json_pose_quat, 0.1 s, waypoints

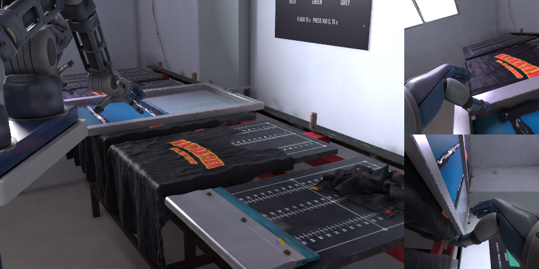R 363 527 1003, 52 44 -74, -33 90 30, 67, tips 12 0 104, 17 79 105, 3 79 105, -10 80 102. L -43 901 975, 33 52 -79, 68 -71 -18, 67, tips 13 0 105, 17 -79 106, 3 -79 105, -10 -80 102. Camera 780 -988 1379, -13 95 -30, 99 13 -3
{"right": {"position": [0.363, 0.527, 1.003], "rotation": [0.304, -0.113, 0.925, 0.199], "gripper": 0.067, "thumb": [0.012, 0.000, 0.104], "index": [0.017, 0.079, 0.105], "middle": [0.003, 0.079, 0.105], "ring": [-0.010, 0.080, 0.102]}, "left": {"position": [-0.043, 0.901, 0.975], "rotation": [0.197, -0.886, -0.328, -0.261], "gripper": 0.067, "thumb": [0.013, 0.000, 0.105], "index": [0.017, -0.079, 0.106], "middle": [0.003, -0.079, 0.105], "ring": [-0.010, -0.080, 0.102]}}

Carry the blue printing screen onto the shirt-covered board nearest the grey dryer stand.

{"right": {"position": [0.350, 0.556, 1.003], "rotation": [0.402, -0.200, 0.873, 0.193], "gripper": 0.068, "thumb": [0.012, -0.001, 0.104], "middle": [0.003, 0.080, 0.105]}, "left": {"position": [-0.042, 0.901, 0.974], "rotation": [0.196, -0.887, -0.325, -0.264], "thumb": [0.013, 0.001, 0.105], "index": [0.017, -0.080, 0.105], "middle": [0.003, -0.079, 0.106]}}
